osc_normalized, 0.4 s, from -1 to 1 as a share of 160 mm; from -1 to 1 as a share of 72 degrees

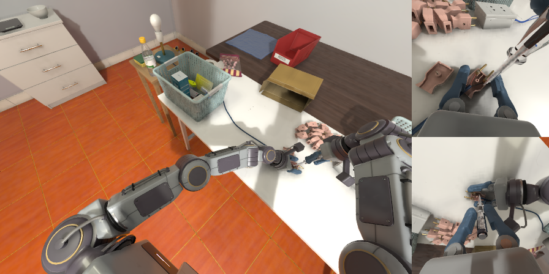R 552 -174 122, -1 15 -99, -46 88 14, 13. L 568 -168 15, 42 -78 -47, -88 -48 0, 38. Base. Camera 216 37 559, 42 28 -87, 55 -83 0

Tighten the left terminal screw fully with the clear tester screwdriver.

[0.020, -0.012, 0.002, -0.053, -0.082, 0.577, 1.00, 0.000, 0.000, 0.000, 0.000, 0.000, 0.000, 0.16, 0.000, 0.000, 0.000]
